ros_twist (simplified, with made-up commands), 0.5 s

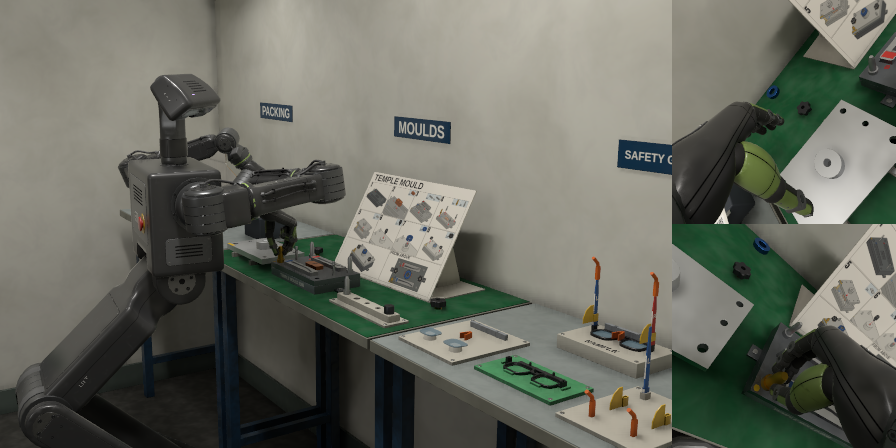R 336 148 70, 1 0 -100, 99 13 1, 8, tips 15 34 124, 24 59 126, 6 54 125, -10 43 56, -22 42 51. L 363 374 158, -1 0 -100, -98 20 1, 96, tips 15 12 123, 21 -104 125, 4 -106 125, -12 -107 122, -28 -104 102. Base. Camera -385 -1927 600, 38 90 -20, 92 -39 -1

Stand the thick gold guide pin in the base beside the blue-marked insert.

right_twist: {linear: {x: 0.000, y: 0.000, z: 0.000}, angular: {x: 0.00, y: 0.00, z: 0.00}}
right_gripper: {position: 0.032}
right_thumb: {thumb_x: 0.000, thumb_y: -0.019, thumb_z: 0.001}
right_index: {index_x: 0.000, index_y: 0.020, index_z: 0.000}
right_middle: {middle_x: 0.000, middle_y: 0.031, middle_z: 0.000}
right_ring: {ring_x: 0.000, ring_y: -0.007, ring_z: 0.011}
right_little: {little_x: -0.001, little_y: -0.004, little_z: 0.009}
left_twist: {linear: {x: 0.000, y: 0.000, z: 0.000}, angular: {x: 0.00, y: 0.00, z: 0.00}}
left_gripper: {position: 0.096}
left_thumb: {thumb_x: 0.000, thumb_y: 0.000, thumb_z: 0.000}
left_index: {index_x: 0.000, index_y: 0.000, index_z: 0.000}
left_middle: {middle_x: 0.000, middle_y: 0.000, middle_z: 0.000}
left_ring: {ring_x: 0.000, ring_y: 0.000, ring_z: 0.000}
left_little: {little_x: 0.000, little_y: 0.000, little_z: 0.000}
cmd_vel: {linear: {x: 0.000, y: 0.000}, angular: {z: 0.000}}
